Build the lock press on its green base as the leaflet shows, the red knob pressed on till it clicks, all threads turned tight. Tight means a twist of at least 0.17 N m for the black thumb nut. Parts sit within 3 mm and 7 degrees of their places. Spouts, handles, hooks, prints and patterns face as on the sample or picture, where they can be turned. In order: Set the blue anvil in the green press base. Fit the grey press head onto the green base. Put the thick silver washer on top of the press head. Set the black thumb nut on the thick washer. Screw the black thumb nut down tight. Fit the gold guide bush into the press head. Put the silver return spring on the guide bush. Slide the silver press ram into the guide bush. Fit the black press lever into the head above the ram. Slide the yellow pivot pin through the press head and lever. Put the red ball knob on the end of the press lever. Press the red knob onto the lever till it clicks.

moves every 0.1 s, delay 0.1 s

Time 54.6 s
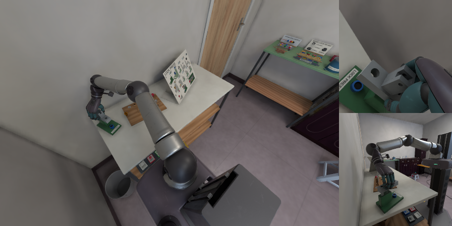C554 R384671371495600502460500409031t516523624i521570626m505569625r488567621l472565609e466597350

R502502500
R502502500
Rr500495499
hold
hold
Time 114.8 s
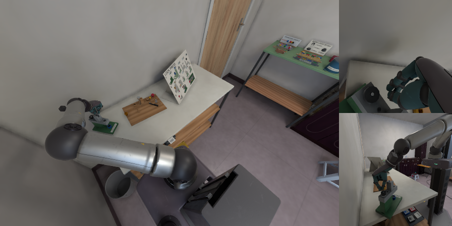C554 R376671378501600500484500599000t515541625i524551626m506551626r490540566l479539559e430583285

R501499500500521500500t503525488i496487494m498487493r500500497l501500497
R501499500500533500500t503522490i497489495m498489494l501501497
R501499500500540500500t501513495i499493497m498494497r500500497l501501497
R502499500500543500500t500504498i500497499m497499499r500500497l500500498
R502500500501544500500t500501499i499500500m498501500l500500498
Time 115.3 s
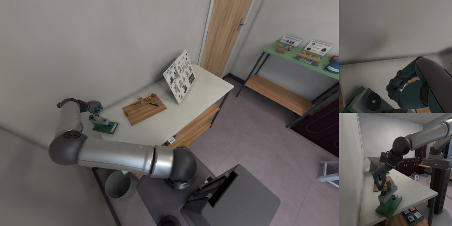C554 R376671378500600499517501599000t516544623i524550625m508549625r491540562l479540556e427592284

R502500500501542500500r499500497l500500498
R502500500500538500500t500501499r499501499
R503499500500527500500r499502499l500501500
R503499500499515500500r500502501l500500501
Rm500499500r500501501
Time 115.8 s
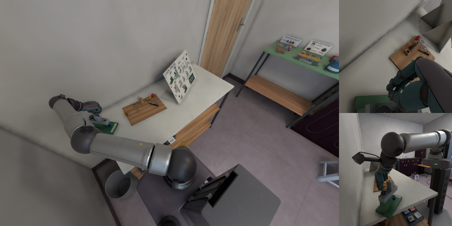C554 R376671378500600500569500573000t515542623i524551626m506550625r490541559l479540553e426607299

hold
hold
Rt501503500i500498500
Ri500498499
hold
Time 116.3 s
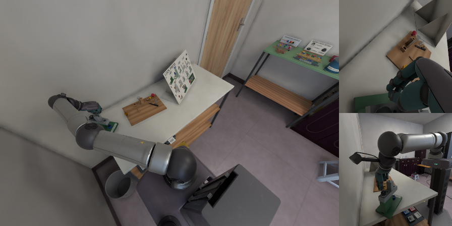C554 R376671378500600499572500569000t515542623i524551626m506550625r490541560l478540554e427608302

Ri499498499
Rm500499499
hold
R502499500
hold
Rm501498500
Rt500501499i500498499m501499500l501500501
Rt500494500i501506500m501507500r500500502l500500502
Rt500485501i501514501m501516501r500498503
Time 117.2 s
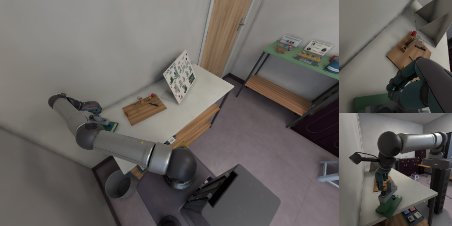C554 R376671378500600499572500569000t516542624i524551625m507550625r490541560l479540555e427608302

Rt500481501i501516501m501520501r500498504
Rt499486500i500515500m499515500l500500502
Ri499509499r500500502
Rt499496500
Rr500501501l500500501
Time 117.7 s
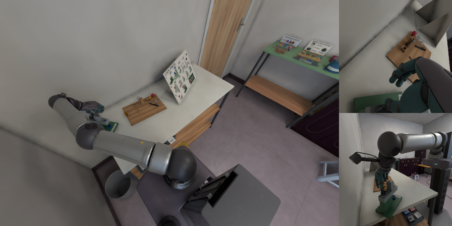C554 R376671378500600499572500569030t515525624i524570625m506571625r490540565l478540558e427608302

R502499499t499496501
Rt499496501
Rt499495501l501499501
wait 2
R501499499500488500500t499495500
R501499499500476500500t499494500
R501499498500464500500e495473453
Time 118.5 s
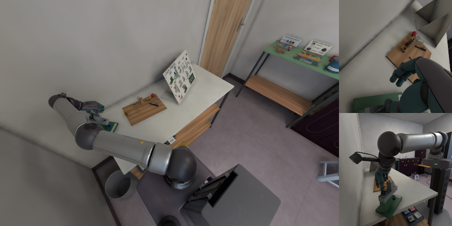C554 R376671379500600499567500574032t516524624i524571625m506571625r490540566l479539559e426605296

R502499498500458500500t498494500
R502499499501456500500
R502499499501456500500
R502499500501458500500t500502500
R502499500501463500500t501504500
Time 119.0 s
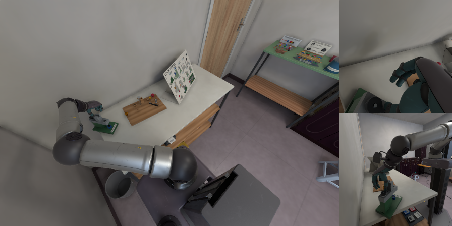C554 R376671378501600499519501598038t514518624i524571625m506571625r490540566l479539559e426593284

R502499500500475501500
hold
hold
hold
Rt498501500
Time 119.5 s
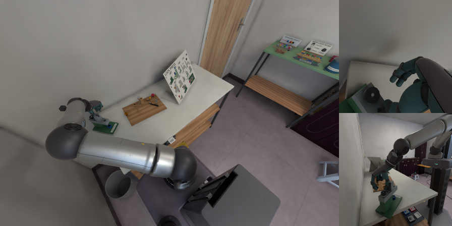C554 R376671378500600499484501599034t516522624i524571625m506571625r490540566l479539559e430583286

Rt498504500i500496500m500495500
hold
Rt499504500i500496500
Rt499504500i500496500m500495500
Rt499504500i500496500m500495500
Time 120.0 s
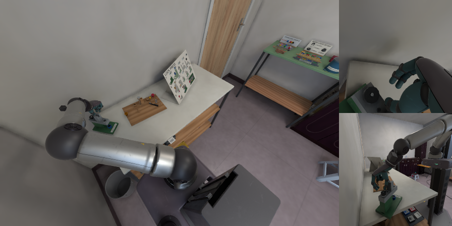C554 R376671378500600499484501599025t516527624i524567625m506566625r490540566l479539559e430583286

R502499499501500500500t499504500i500496500
R501499499t499504500i500495500m500495500
Rt499504500i500495500m500495500
Rt500504500i500495500m500495500
Rt500504500i500495500m500495500
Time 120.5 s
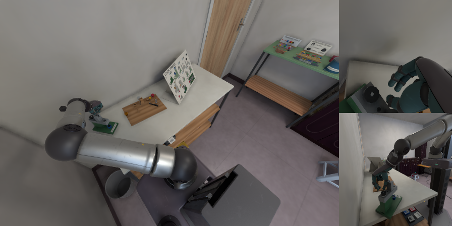C554 R376671378501600500484500599010t515533624i524559625m506558625r490540566l479539559e430583285

Rt500504500i500495500m500495500
Rt500504500i500495500m500495500
Rt500504500i500495500m500496500
Rt500505500i499495500m500497500
Rt500505500
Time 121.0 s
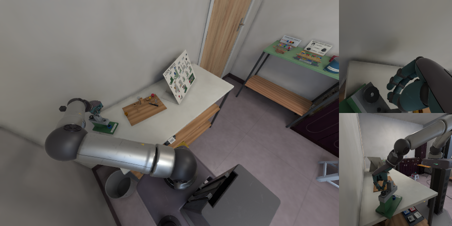C554 R376671378501600500484500599000t515539624i524552626m506551625r490540566l479539559e430583285

Rt500504499i499497499m500498499
R502499500500502500500t502518493i498491496m499491495r500500498l500500499
R502499500499512500500t502522490i497489495m499489494r500500497l501500497
R501499500500523500500t501513495i498493498m500494497
R501500500500534500500t501503499i499498499m501499500r500500497l501501497
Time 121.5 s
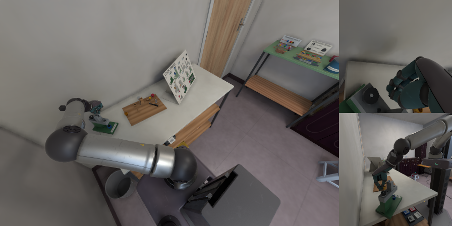C554 R376671378501600499496501600000t515544623i524550625m505549624r490540563l479539557e428587284

R501499500500540500500t500501499i500498499m501500500r500500497l500500498
R501499500500544500500t500501499i500499499l500500498
R502499500500544500500r500501498l500501499
R502500500500542500500m499500500l500501500
R502499500500536500500r500501500
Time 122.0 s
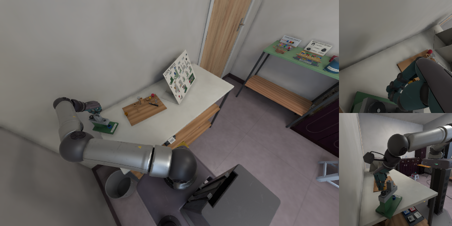C554 R376671379500600500555500583000t515540624i523548625m506549625r490541560l479541554e425603292

R502499499500524499500
R503499499500512499500
hold
Rm501499500
hold
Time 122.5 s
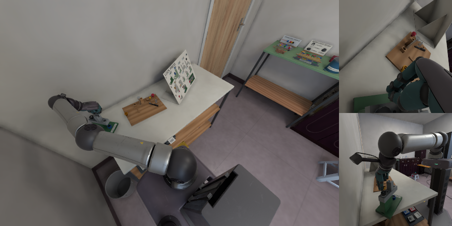C554 R376671378501600500572499570000t515540624i523548625m506549625r490541560l479541555e427608301

Rt500503499i501504501
Rt500498499i502509502m500505500r500500501l500499501
Rt500488500i502517502m500515501r500500502l501499503
Rt500482500i502521501m500517500l500499504
Rt500484501i501518500m500517500r500500502l500499504
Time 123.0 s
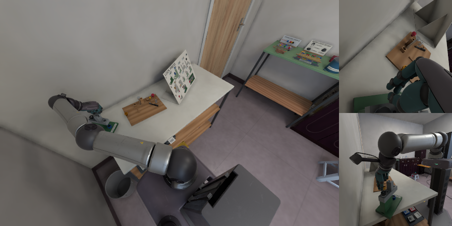C554 R376671378501600500572499570008t515534624i525558627m506558625r490541562l479540557e427608301

Ri499511499r499500502l500500502
Ri499504499
Rr500500502
Rt500497500
Rt501497501i499500500
Rt501496501r500499501
hold
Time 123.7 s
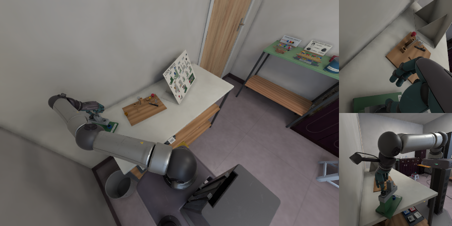C554 R376671378501600500572499570032t515525624i524572626m506571625r490541565l479539559e427608301

Rt501495501
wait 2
R501500499500489501500t501494500
R501500499500476501500
R501499498500465500500e495474453
R501499498500459500500t500494501
R501499499500456500500
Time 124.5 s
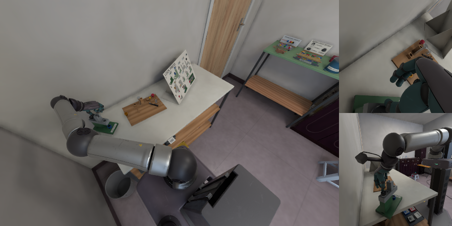C554 R376671378500600499555500584033t516523624i523571626m506571625r490540566l479539559e425602292

R502499500500455500500t500496501
R503499500501458500500t500499500
R503499500501463500500t499503499
R502499499501476501500t499504499
R502499499500488501500
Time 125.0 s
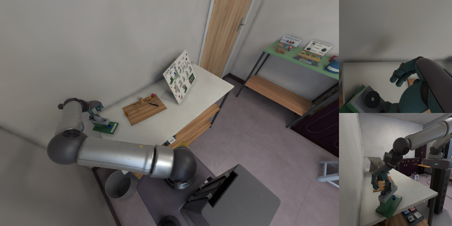C554 R376671379501600499495501600037t516519625i523571626m506571625r490540566l479539559e428587284

R502499500t499502500
hold
hold
Rt498504500i500494500m500495500
Rt499504500
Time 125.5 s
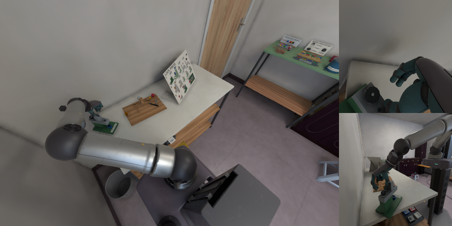C554 R376671378500600499484501599032t516524624i523570626m506570625r490540566l479539559e430583285

Rt499504500i500494500m500495500
Rt499504500i500494500m500495500
Rt499504500i500494500m500495500
Rt499504500i500494500m500495500
Rt499504500i500493500m500495500
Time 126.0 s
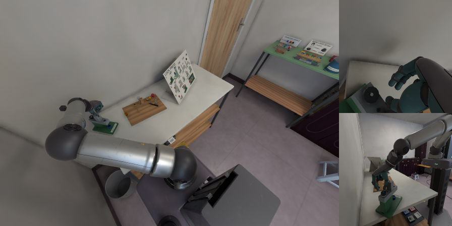C554 R376671378500600499485501599017t515530624i523561626m506563625r490540566l479539559e430583285

Rt500504500i500494500m500495500
Rt500504500i500493499m500495500
Rt500505500i500494499m500495500
Rt500505500m500495500
Rt500505500i500498500m500495500
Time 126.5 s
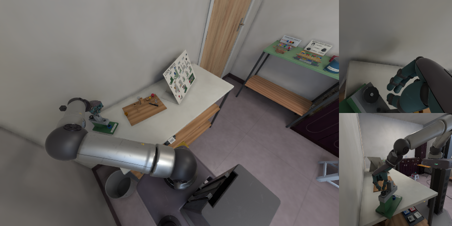C554 R376671378500600499484501599003t515536624i524552625m506555625r490540566l479539559e430583285

Rt500505500m500496500
Rt500505500
R501499500500502500500t501510496i499495498m500495497r500500499l500500499
R502499500500512500500t503525489i497488495m499488493r500500497l500500498
R501499500500523500500t504529485i496485493m498486491l501500497
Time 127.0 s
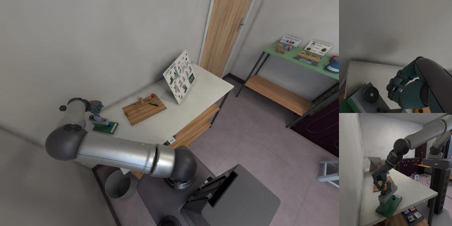C554 R376671378500600499488501599000t516543624i524550625m507550624r490540565l479539559e429584285

R501500499500534500500t502519492i497490496m498491496r500500497
R501499499501540500500t501510496i498495498m498496498r500500497l501501497
R502499499501544499500t500501499i501499499m499501500r500500497
R502499500500544499500t500500499m500501500r500500497l500500498
R502500500500542500500i500499500r500501498l500500498
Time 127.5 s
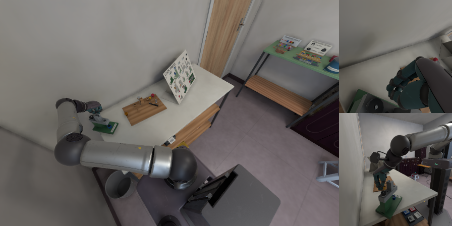C554 R376671378500600500538500592000t515543623i524551625m506550625r490540561l479540555e425597285

R502500500500536500500
R503499500500524500500l500501500
Rr499501501l500500501
R502498500499504500500
Ri499498499
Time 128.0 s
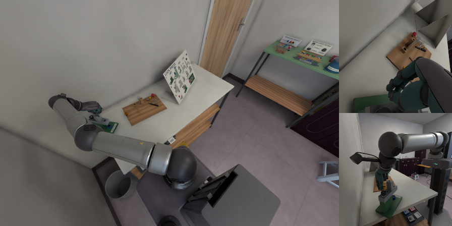C554 R376671378501600500572500570000t515542623i524551626m506550625r490541560l478541554e426608300

Rm500499500
R502500500
hold
Rt500497501i501504501m500505501r500500502l501500501
Rt500488501i501514501m500515501l501499503
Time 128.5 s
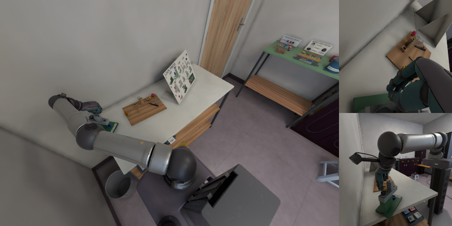C554 R376672378501600499572500569000t515541623i524550625m506550625r490541560l478540554e427609302

Rt500482501i500518500m500519501
Rt500484500i500517500m500516500r500500502l500498503
Ri499510499r500500502l500500502
Rt500496500r500500502l500500502
Rr500500502
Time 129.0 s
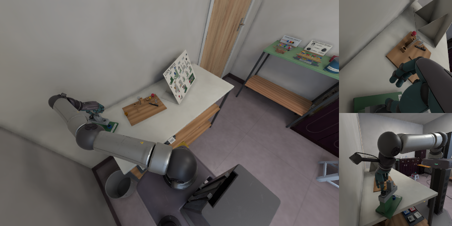C554 R376671378501600499572500569030t515525624i524571625m506570625r490541564l479539558e427609302

Rt500496501
Rr500499501
Rr500499501
R501499499t500495501
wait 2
R500493498500496500500t500492500i500502500m500503500
R500487497500491500500t500491500
R498484496501484500500t499490500m500502500
R498486495501480500500
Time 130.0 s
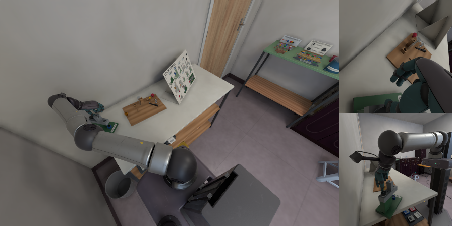C554 R376670378501600499569500572035t515523624i523573625m506573625r490540566l479539559e426607299

R498489495501477500500t499496500e498481466
R499492496500477501500t500503500
R499493496500477501500t500505500
R498494496500477500500
R498495496501477500500t500503500
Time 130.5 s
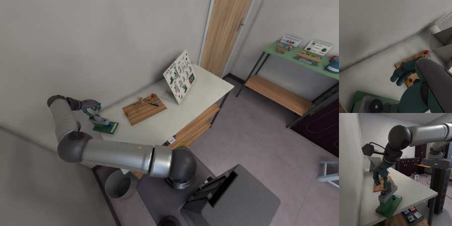C554 R374665376500600500539500592040t515518624i523573625m506573625r490540566l479539559e426595285

R497496495501477500500
R498496495500477500500
R498496495500477500500
R498497496500477501500
R497498496500477501500
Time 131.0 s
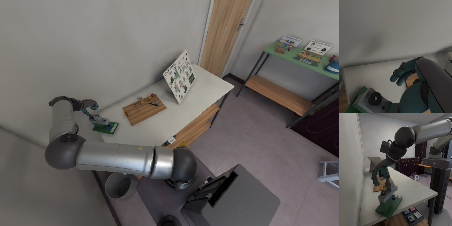C554 R373664375501600500505500600038t515520624i523573625m506573625r490540566l479539559e428586280

R497498496500477501500
R498499496500477500500
R498499496500476500500
R498499496501476500500
R498499496500477501500
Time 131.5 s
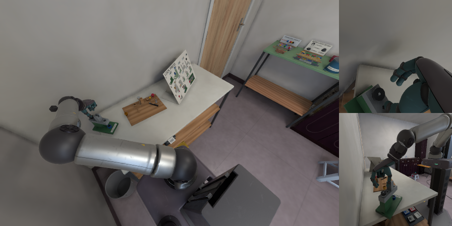C554 R371664373500600500470500595038t515520624i523573625m506573625r490540566l479539559e433576284

R498500495500477501500
R498502496500477501500
R498503496500477500500
R498505496500480500500
R498506497500484500500
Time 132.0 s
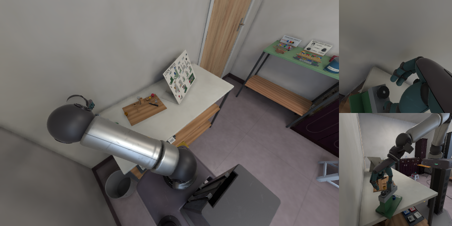C554 R369665371500600500439500580038t515520624i523573625m506573625r490540566l479539559e441567296

R499504498500490501500
hold
hold
hold
hold
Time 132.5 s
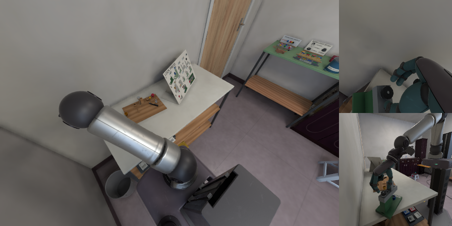C554 R368666370500600500430499572038t515520624i523573625m506573625r490540566l479539559e443566301

R502503500
R502507500
R502510500
R501511500
R501510500
R501509500
